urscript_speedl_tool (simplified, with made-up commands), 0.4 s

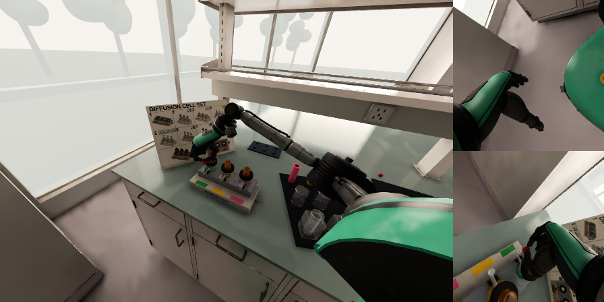R -69 354 465, -1 100 0, -100 -1 -6, 3, tips 18 33 107, 18 58 108, 6 44 64, -10 42 58, -22 42 52. L -311 921 -184, -7 98 -20, 47 -14 -87, 96, tips 15 12 123, 21 -106 124, 4 -106 125, -13 -107 122, -28 -104 102. Base. Head -32 28. Camera 1339, 3 54 84, 100 -5 0

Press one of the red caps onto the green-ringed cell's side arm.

right: speedl(in_tool([-0.003, 0.005, 0.026, 0.02, 0.00, 0.00]), a=5)
right: rq_move(255)
right: set_thumb([0.000, 0.000, 0.000])
right: set_index([0.000, 0.000, 0.000])
right: set_middle([0.000, 0.000, 0.000])
right: set_ring([0.000, 0.000, 0.000])
right: set_little([0.000, 0.000, 0.000])
left: speedl(in_tool([0.000, 0.000, 0.000, 0.00, 0.00, 0.00]), a=5)
left: rq_move(0)
left: set_thumb([0.000, 0.000, 0.000])
left: set_index([0.000, 0.000, 0.000])
left: set_middle([0.000, 0.000, 0.000])
left: set_ring([0.000, 0.000, 0.000])
left: set_little([0.000, 0.000, 0.000])
set_base([0.000, 0.000, 0.000])
set_head([0.00, 0.00])
